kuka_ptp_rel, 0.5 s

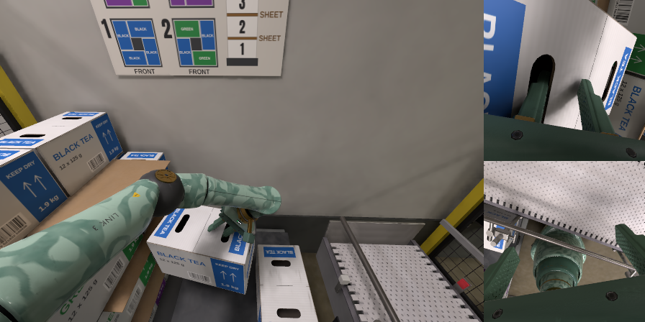R joints 55 124 -33 129 -95 106 -156, 274 -448 795, 0 1 -100, -65 -76 0, 110. L joints 88 8 -113 60 132 -139 117, 514 218 522, -24 70 -67, -5 68 73, 33. Torso joints 273. Base. Head 17 33. Camera 180 27 1047, 80 25 -55, 29 -96 0

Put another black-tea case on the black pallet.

R: PTP_REL {A1 -0.12, A2 -0.12, A3 -0.01, A4 -0.05, A5 -0.08, A6 -0.05, A7 0.06}
L: PTP_REL {A1 -9.63, A2 -0.90, A3 -2.28, A4 3.47, A5 -2.10, A6 9.36, A7 11.17}
L: GRIP(29.3)
